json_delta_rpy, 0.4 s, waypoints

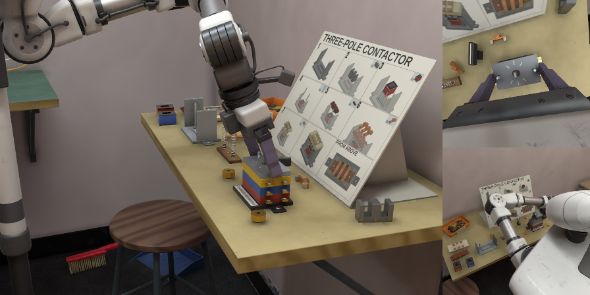R 475 -475 73, 32 -13 -94, -37 -93 1, 91. Base. Camera -184 -1174 424, 59 74 -32, 78 -63 0

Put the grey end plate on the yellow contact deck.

{"arm": {"position": {"x": -0.1, "y": -0.1, "z": 0.0}, "rotation": {"roll": 0.4, "pitch": -0.1, "yaw": 0.0}, "grip": 0.97}}
